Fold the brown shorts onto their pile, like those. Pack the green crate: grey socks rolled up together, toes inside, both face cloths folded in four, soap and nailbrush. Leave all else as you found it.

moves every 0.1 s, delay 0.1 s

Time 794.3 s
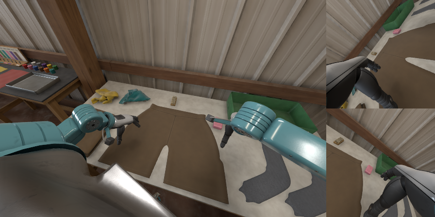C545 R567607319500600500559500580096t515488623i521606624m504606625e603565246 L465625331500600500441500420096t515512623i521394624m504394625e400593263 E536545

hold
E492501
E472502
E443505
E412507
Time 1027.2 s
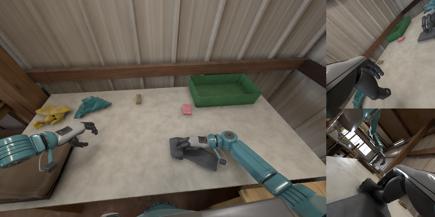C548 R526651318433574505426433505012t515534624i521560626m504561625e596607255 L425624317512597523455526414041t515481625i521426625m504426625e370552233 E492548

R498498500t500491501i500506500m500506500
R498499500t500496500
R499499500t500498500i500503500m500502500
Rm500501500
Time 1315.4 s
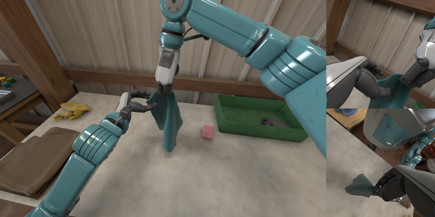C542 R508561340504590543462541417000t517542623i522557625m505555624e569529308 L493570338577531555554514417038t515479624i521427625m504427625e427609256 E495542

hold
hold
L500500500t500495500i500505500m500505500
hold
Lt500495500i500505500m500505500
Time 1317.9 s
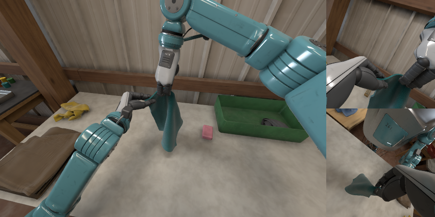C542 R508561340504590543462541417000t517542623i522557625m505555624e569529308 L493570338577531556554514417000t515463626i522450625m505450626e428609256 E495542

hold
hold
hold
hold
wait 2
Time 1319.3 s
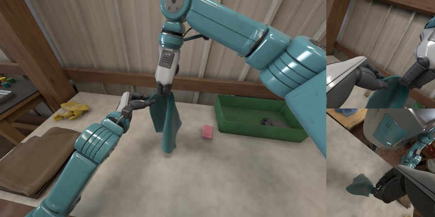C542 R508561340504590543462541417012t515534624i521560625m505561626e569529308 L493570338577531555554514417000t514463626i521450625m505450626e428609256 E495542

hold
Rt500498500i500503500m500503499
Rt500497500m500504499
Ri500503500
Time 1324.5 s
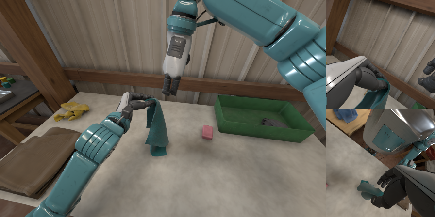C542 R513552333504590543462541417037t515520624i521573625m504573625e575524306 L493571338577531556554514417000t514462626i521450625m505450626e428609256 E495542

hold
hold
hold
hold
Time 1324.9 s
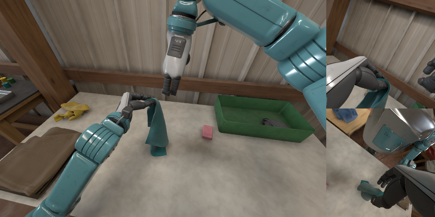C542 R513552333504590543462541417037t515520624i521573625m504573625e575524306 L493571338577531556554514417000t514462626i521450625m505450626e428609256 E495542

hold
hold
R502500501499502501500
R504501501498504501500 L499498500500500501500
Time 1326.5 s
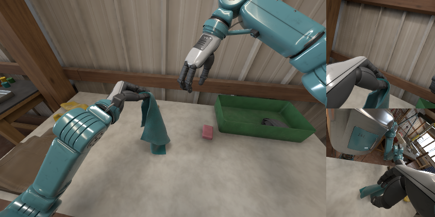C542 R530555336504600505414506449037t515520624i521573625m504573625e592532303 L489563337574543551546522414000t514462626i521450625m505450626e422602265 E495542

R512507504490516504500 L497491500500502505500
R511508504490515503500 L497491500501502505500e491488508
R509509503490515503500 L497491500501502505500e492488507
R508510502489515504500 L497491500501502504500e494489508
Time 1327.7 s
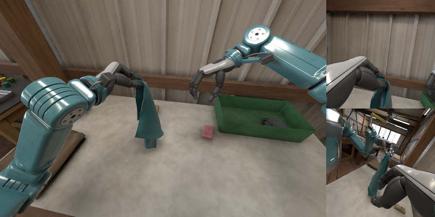C542 R539569338478590463403483516037t515520624i521573625m504573625e608546295 L485551337568557546531533411000t515462626i521450625m505450626e415588276 E495542

R504513501490515504500 L497490501501502505500
R504513501489515504500 L498490501501502505500
R503513502489515505500e513507488 L499490500501502505500
R502514501489514505500 L499490500501502504500
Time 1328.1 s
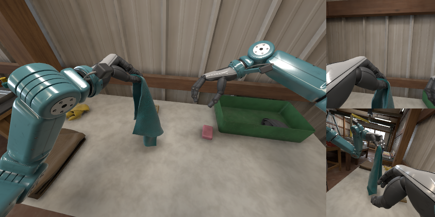C542 R540574338463582456410481540037t515520624i521573625m504573625e613550290 L484547338565561545526537411000t515462626i521450625m505450626e414584279 E495542

R500514501489514506500 L499491500501502504500
R498514501489514506500 L499492500501502504500
R497514501490514507500 L499492500501502505500
R497515501490514507500 L499492500501502504500
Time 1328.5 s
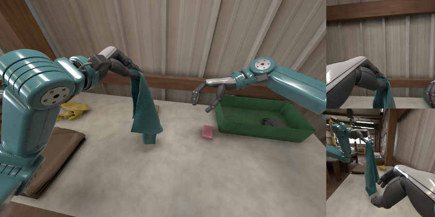C542 R539579339447571453422481560037t515520624i521573625m504573625e617554286 L484544337563565544521540411000t515462626i521450625m505450626e413579282 E495542

R497515501490515507500 L499492500501502504500
R495515500490514507500 L499492500501501504500
R495514500490514508500 L500492500502501504500
R495515500490514508500 L500493500501502504500
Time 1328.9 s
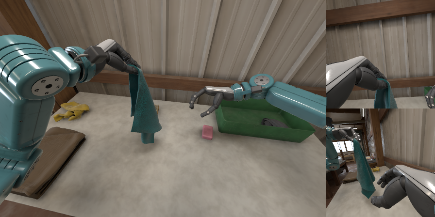C542 R536585339431558456438484577037t515520624i521573625m504573625e621559281 L484541338560567544517542411000t515462626i521450625m505450626e413576284 E495542

R495515500489514508500 L499492500501502504500
R495515500489514507500 L499492500501501504500
R495514500490514507500e504515487 L500492500502501504500
R495514500490514507500e503517487 L500493500501502504500
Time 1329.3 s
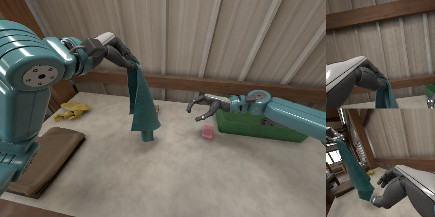C542 R534591339417543464457492590037t515520624i521573625m504573625e623564276 L483538338557570543513545411000t515462626i521450625m505450626e412572286 E495542

R495513500491513507500e502516488 L500493500501502504500
R496511500492511506500e501514490 L499494500501501503500
R497508499495508504500e501511492 L500496500501500502500
R498505499497505503500e500507495 L500498500500500502500
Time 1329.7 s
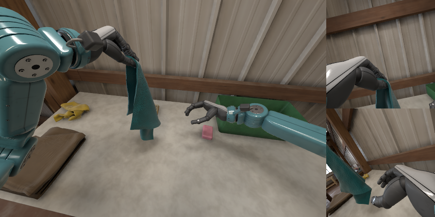C542 R532595340409532474472499596037t515520624i521573625m504573625e624570271 L483535338554572544509547412000t515462626i521450625m505450626e412569287 E495542

R499502500e500503498 L500499500
Re499501500
hold
hold
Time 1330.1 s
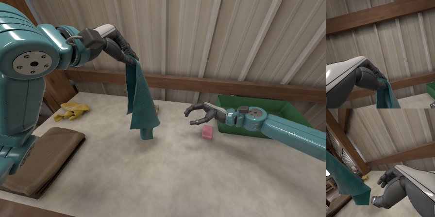C542 R531595340408531475474500597037t515520624i521573625m504573625e623571271 L483535338553573543508546412000t515462626i521450625m505450626e412568287 E495542

hold
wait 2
L500500501501499501500
L499500503501498502500
L498499506500496504500
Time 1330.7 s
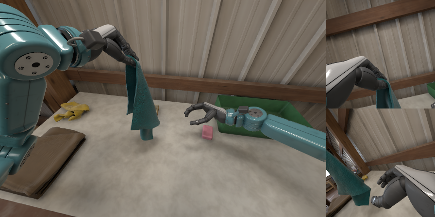C542 R531595340408531475474500596037t515520624i521573625m504573625e623571271 L483535338552573545509547412000t515462626i521450625m505450626e412568287 E495542

L498499509500494506500
L498499510501492508500
L497499512501490509500
L496500513501490509500
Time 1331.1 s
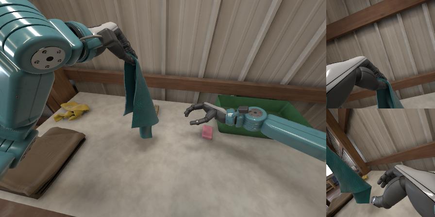C542 R531595340408531475474500596037t515520624i521573625m504573625e623571271 L481535343538578550513549414000t514462626i521450625m505450626e415563290 E495542

L496500513500490509500
L497500513500490509500
L497499513501490509500
L497500513501491509500
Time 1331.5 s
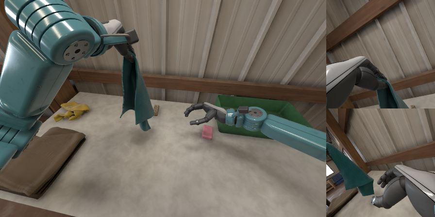C542 R531595340408531475474500596037t515520624i521573625m504573625e623571271 L479535348521581555519552416000t514462626i521450625m505450626e418557293 E495542

L497500513501491509500
L497500513501490509500
L497500514501490509500
L497500514500490509500e509485505
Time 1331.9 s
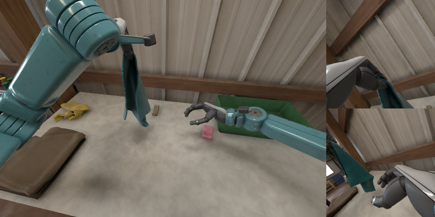C542 R531595340408531475474500596037t515520624i521573625m504573625e623571271 L477535354502582557524555420000t514462626i521450625m505450626e423552295 E495542

L496500514500490509500
L497500513501490509500
L498500513501491509500
L497500512501492509500
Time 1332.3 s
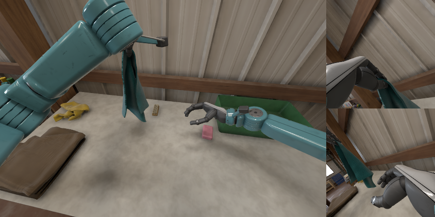C542 R531595340408531475474500596037t515520624i521573625m504573625e624571271 L475535360483581557527559424000t514462626i521450625m505450626e428546297 E495542

L497500511501493507500
L498501508500495505500
L499500505500497503500
hold
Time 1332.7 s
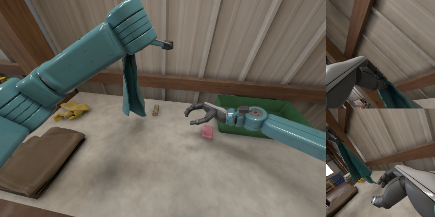C542 R531595340408531475474500596037t515520624i521573625m504573625e623571271 L474535363472579555528562426000t514462626i521450625m505450626e431544298 E495542

L500500500
hold
hold
hold
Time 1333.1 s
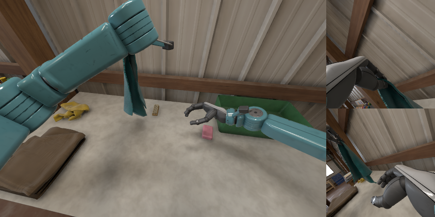C542 R531595340408531475474500596037t515520624i521573625m504573625e624571271 L474535363472579555528562427000t514462626i521450625m505450626e431544298 E495542

hold
hold
hold
hold
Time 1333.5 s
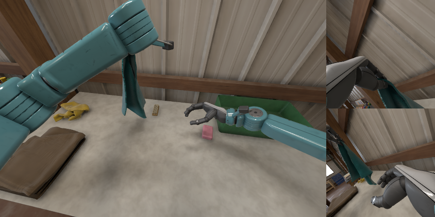C542 R531595340408531475474500596037t515520624i521573625m504573625e624571271 L474535363472579555528562427000t514462626i521450625m505450626e431544298 E495542

hold
hold
hold
hold
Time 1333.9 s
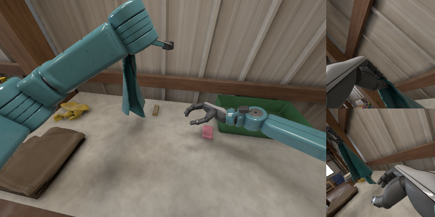C542 R531595340408531475474500596037t515520624i521573625m504573625e624571271 L474535363472579555528562427000t514462626i521450625m505450626e431544298 E495542

hold
hold
hold
hold
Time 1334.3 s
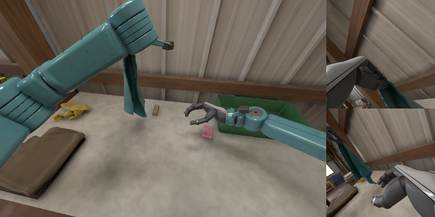C542 R531595340408531475474500596037t515520624i521573625m504573625e624571271 L474535363472579555528562427000t514462626i521450625m505450626e431544298 E495542

hold
hold
hold
hold
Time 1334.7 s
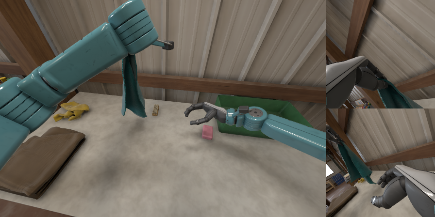C542 R531595340408531475474500596037t515520624i521573625m504573625e624571271 L474535363472579555528562427000t514462626i521450625m505450626e431544298 E495542

hold
hold
hold
hold
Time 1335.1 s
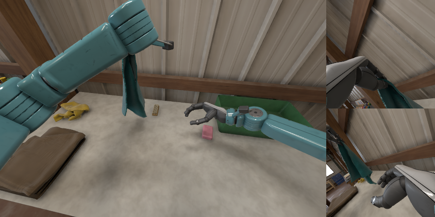C542 R531595340408531475474500596037t515520624i521573625m504573625e624571271 L474535363472579555528562427000t514462626i521450625m505450626e431544298 E495542

hold
hold
hold
hold
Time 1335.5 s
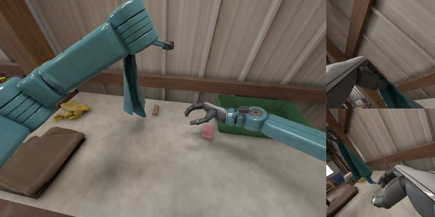C542 R531595340408531475474500596037t515520624i521573625m504573625e624571271 L474535363472579555528562427000t514462626i521450625m505450626e431544298 E495542

hold
hold
hold
hold
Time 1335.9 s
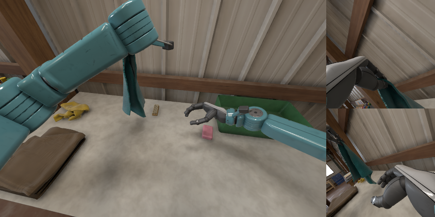C542 R531595340408531475474500596037t515520624i521573625m504573625e624571271 L474535363472579555528562427000t514462626i521450625m505450626e431544298 E495542

hold
hold
hold
hold
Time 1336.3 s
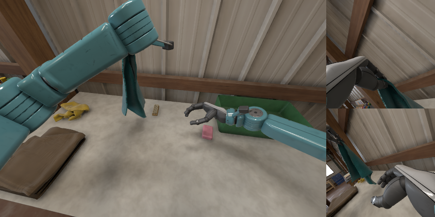C542 R531595340408531475474500596037t515520624i521573625m504573625e624571271 L474535363472579555528562427000t514462626i521450625m505450626e431544298 E495542

hold
hold
hold
hold
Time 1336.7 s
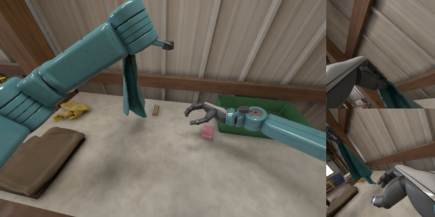C542 R531595340408531475474500596037t515520624i521573625m504573625e624571271 L474535363472579555528562427000t514462626i521450625m505450626e431544298 E495542

hold
hold
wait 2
R498500500500502500500
R495500500500504500500
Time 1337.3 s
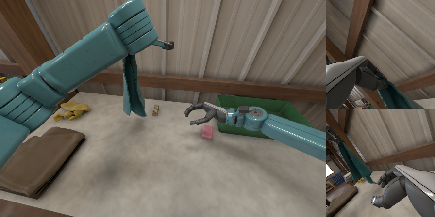C542 R531595340408531475474500597037t515520624i521573625m504573625e624570271 L474535363472579555528562427000t514462626i521450625m505450626e431544298 E495542

R491500500500507501500
R488499501500510501500
R485499501500513501500
R483498501501515502500
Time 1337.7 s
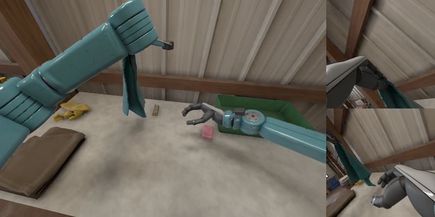C542 R528595340406530484483500599038t515520624i521573625m504573625e624570271 L474535363472579555528562427000t514462626i521450625m505450626e431544298 E495542

R482499500501516502500
R482499500501516502500
R483499501501516502500
R482501501500516501500
